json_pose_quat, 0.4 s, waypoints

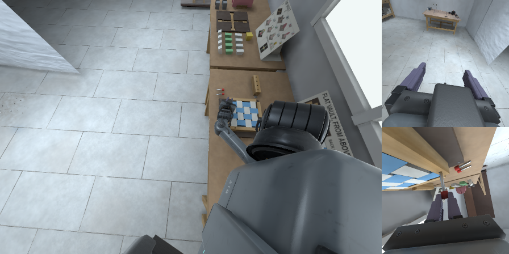R 181 -613 118, 7 -90 -44, 100 7 1, 16. L 566 425 578, 88 31 -35, 32 -95 -2, 94. Base. Head -62 69. Camera 186 -49 875, 17 -32 -93, -88 -47 0
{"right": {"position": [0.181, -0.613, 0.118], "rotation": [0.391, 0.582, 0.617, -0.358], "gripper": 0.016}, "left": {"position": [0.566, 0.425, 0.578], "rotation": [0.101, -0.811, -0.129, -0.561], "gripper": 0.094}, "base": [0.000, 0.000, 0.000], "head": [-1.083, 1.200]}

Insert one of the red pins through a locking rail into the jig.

{"right": {"position": [0.182, -0.614, 0.109], "rotation": [0.390, 0.583, 0.616, -0.358], "gripper": 0.000}}
